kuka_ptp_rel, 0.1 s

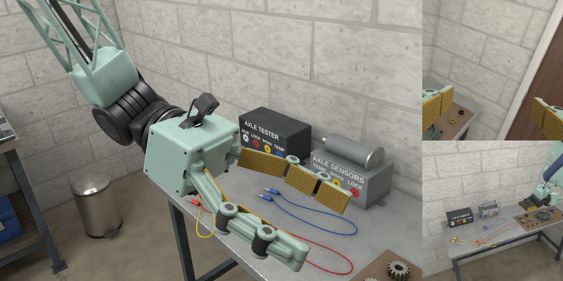R joints 6 26 136 -107 69 -28, 634 -367 462, 27 -93 -26, -93 -32 17, 132. Torso joints 242. Base. Camera 347 -608 786, 46 75 -47, 81 -57 -11

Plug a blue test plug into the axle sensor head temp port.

PTP_REL {A1 -0.37, A2 1.23, A3 -2.49, A4 3.90, A5 0.06, A6 -2.70}
GRIP(91.7)
